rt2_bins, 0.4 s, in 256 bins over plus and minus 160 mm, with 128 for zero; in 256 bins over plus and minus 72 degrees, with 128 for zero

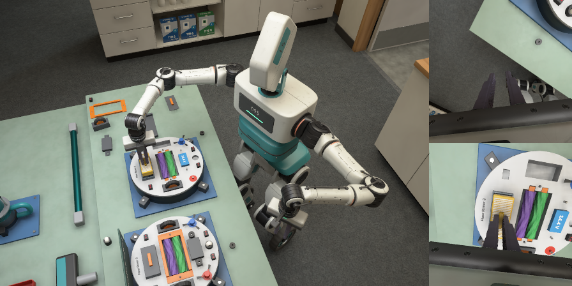R 570 -248 150, -1 0 -100, -92 39 1, 9. L 382 398 208, 0 0 -100, 32 -95 0, 25. Base. Camera 948 705 1440, -41 -50 -77, -77 64 -1

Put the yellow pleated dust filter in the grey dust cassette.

0 129 128 124 128 128 128 242 128 128 128 128 128 128 205 128 128 128
